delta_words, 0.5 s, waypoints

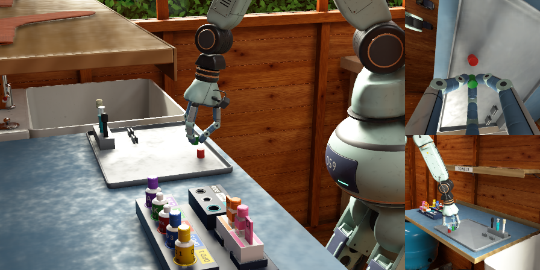R -23 464 1372, -20 98 -6, -98 -20 -6, 15, tips 0 -15 146, 13 8 147, -13 8 146. Base. Camera 512, 0 32 95, 100 1 0

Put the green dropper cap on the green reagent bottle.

R left 20 up 47 near 142 tipright 1 close 15t500510495i487492493m512494493 B500500500
